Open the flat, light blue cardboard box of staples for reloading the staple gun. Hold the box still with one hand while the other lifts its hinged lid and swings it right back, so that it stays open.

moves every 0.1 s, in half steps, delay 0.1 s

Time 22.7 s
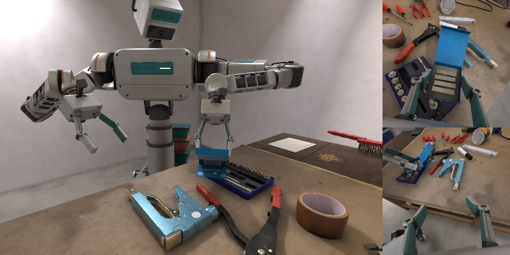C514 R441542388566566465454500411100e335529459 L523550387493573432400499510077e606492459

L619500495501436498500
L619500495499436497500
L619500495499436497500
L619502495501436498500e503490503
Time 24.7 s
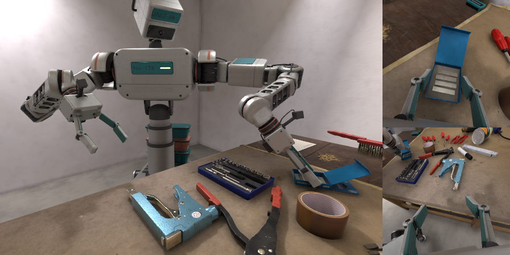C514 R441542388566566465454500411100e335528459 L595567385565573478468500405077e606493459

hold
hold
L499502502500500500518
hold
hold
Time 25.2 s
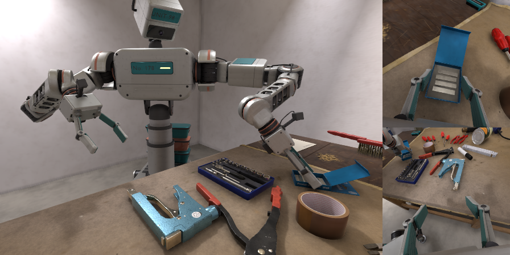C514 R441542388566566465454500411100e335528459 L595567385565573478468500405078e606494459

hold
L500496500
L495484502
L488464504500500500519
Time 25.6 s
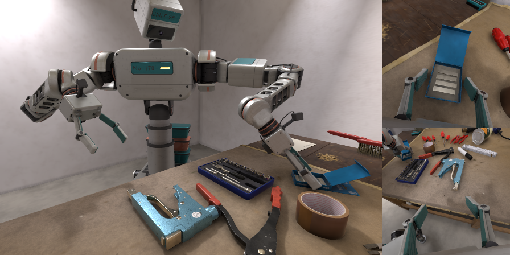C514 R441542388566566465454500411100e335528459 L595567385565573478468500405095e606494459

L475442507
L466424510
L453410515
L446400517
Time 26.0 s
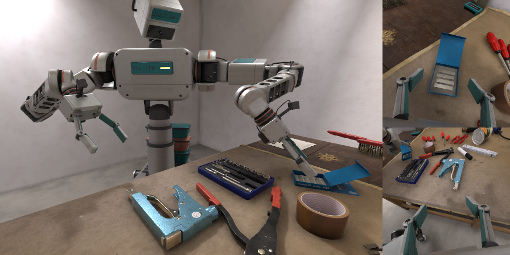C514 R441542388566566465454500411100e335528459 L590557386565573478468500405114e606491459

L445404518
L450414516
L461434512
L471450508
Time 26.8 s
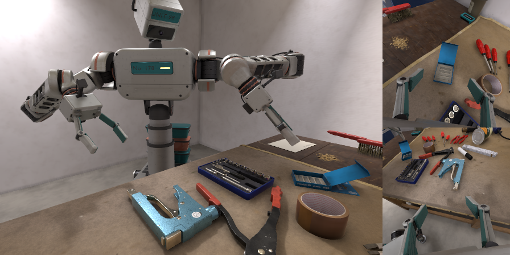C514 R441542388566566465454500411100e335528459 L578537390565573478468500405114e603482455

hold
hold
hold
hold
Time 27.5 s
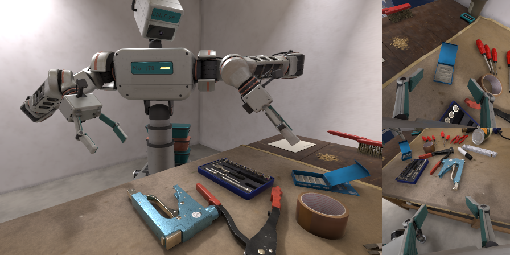C514 R441542388566566465454500411100e335528459 L578536390565573478468500405114e603482455

done
